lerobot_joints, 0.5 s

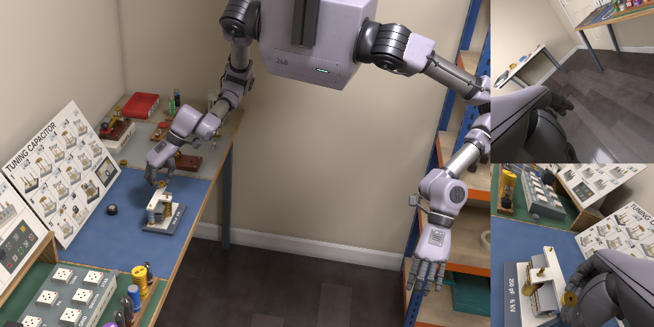R joints -35 13 126 -14 -62 46, 281 -361 103, 0 1 -100, 85 -53 -1, 18, tips 14 31 124, 22 64 125, 5 63 125, -11 40 59, -27 38 55. L joints -46 62 117 12 -31 51, 328 450 126, 0 0 -100, -100 0 0, 96, tips 15 12 123, 26 -105 124, 5 -106 125, -16 -106 122, -40 -102 103. Torso joints 555. Base. Camera 1492 469 1158, -76 -34 -56, -43 90 4
{"right_j1.pos": -35.3, "right_j2.pos": 12.8, "right_j3.pos": 125.6, "right_j4.pos": -14.5, "right_j5.pos": -61.8, "right_j6.pos": 45.8, "right_grip.pos": 19, "right_thumb_x.pos": 14.3, "right_thumb_y.pos": 30.5, "right_thumb_z.pos": 123.7, "right_index_x.pos": 22.0, "right_index_y.pos": 64.2, "right_index_z.pos": 124.9, "right_middle_x.pos": 5.0, "right_middle_y.pos": 63.5, "right_middle_z.pos": 125.2, "right_ring_x.pos": -11.5, "right_ring_y.pos": 40.2, "right_ring_z.pos": 58.9, "right_little_x.pos": -27.2, "right_little_y.pos": 37.7, "right_little_z.pos": 54.6, "left_j1.pos": -45.7, "left_j2.pos": 61.7, "left_j3.pos": 117.4, "left_j4.pos": 12.2, "left_j5.pos": -31.5, "left_j6.pos": 51.0, "left_grip.pos": 100, "left_thumb_x.pos": 15.0, "left_thumb_y.pos": 12.0, "left_thumb_z.pos": 123.1, "left_index_x.pos": 25.9, "left_index_y.pos": -105.4, "left_index_z.pos": 124.4, "left_middle_x.pos": 5.0, "left_middle_y.pos": -106.2, "left_middle_z.pos": 125.3, "left_ring_x.pos": -16.1, "left_ring_y.pos": -106.3, "left_ring_z.pos": 121.7, "left_little_x.pos": -39.7, "left_little_y.pos": -102.0, "left_little_z.pos": 103.2, "t1.pos": 555.2, "forward.pos": 0.0, "left.pos": 0.0, "turn_left.pos": 0.0}

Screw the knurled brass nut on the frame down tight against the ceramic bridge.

{"right_j1.pos": -16.1, "right_j2.pos": -3.5, "right_j3.pos": 112.6, "right_j4.pos": -40.4, "right_j5.pos": -98.2, "right_j6.pos": 89.7, "right_grip.pos": 4, "right_thumb_x.pos": 15.7, "right_thumb_y.pos": 39.4, "right_thumb_z.pos": 121.7, "right_index_x.pos": 22.0, "right_index_y.pos": 59.6, "right_index_z.pos": 123.8, "right_middle_x.pos": 5.0, "right_middle_y.pos": 58.6, "right_middle_z.pos": 123.0, "right_ring_x.pos": -11.5, "right_ring_y.pos": 41.5, "right_ring_z.pos": 56.7, "right_little_x.pos": -27.2, "right_little_y.pos": 39.0, "right_little_z.pos": 52.3, "left_j1.pos": -45.7, "left_j2.pos": 61.7, "left_j3.pos": 117.4, "left_j4.pos": 12.4, "left_j5.pos": -31.5, "left_j6.pos": 50.8, "left_grip.pos": 100, "left_thumb_x.pos": 15.0, "left_thumb_y.pos": 12.0, "left_thumb_z.pos": 123.1, "left_index_x.pos": 25.9, "left_index_y.pos": -105.4, "left_index_z.pos": 124.4, "left_middle_x.pos": 5.0, "left_middle_y.pos": -106.2, "left_middle_z.pos": 125.3, "left_ring_x.pos": -16.1, "left_ring_y.pos": -106.3, "left_ring_z.pos": 121.7, "left_little_x.pos": -39.7, "left_little_y.pos": -102.0, "left_little_z.pos": 103.2, "t1.pos": 555.3, "forward.pos": 0.0, "left.pos": 0.0, "turn_left.pos": 0.0}
